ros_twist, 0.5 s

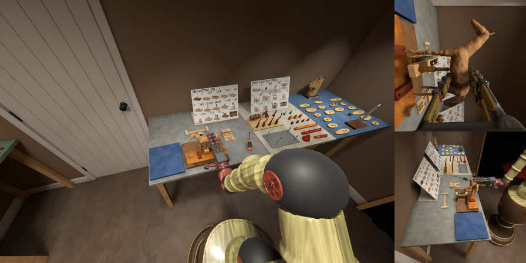R 559 103 216, 97 24 0, -2 4 100, 47. Base. Head -1 47. Camera 55 191 821, 69 -1 -73, -1 -100 0

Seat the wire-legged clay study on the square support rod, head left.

twist: {linear: {x: 0.001, y: 0.000, z: -0.023}, angular: {x: 0.00, y: 0.00, z: 0.00}}
gripper: {position: 0.030}
cmd_vel: {linear: {x: 0.000, y: 0.000}, angular: {z: 0.000}}
head: {pan: 0.00, tilt: 0.00}
